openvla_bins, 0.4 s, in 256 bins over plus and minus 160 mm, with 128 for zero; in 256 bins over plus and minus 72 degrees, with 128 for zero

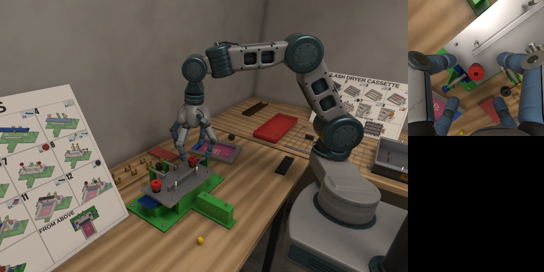R -37 41 843, -4 89 45, -88 -24 40, 92, tips 0 -54 158, 57 0 158, 0 56 158, -55 0 158. Base. Camera 551, 5 -90 -44

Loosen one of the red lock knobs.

128 128 128 128 128 128 85 128 142 128 115 128 128 128 115 128 140 128 128 128 128 128
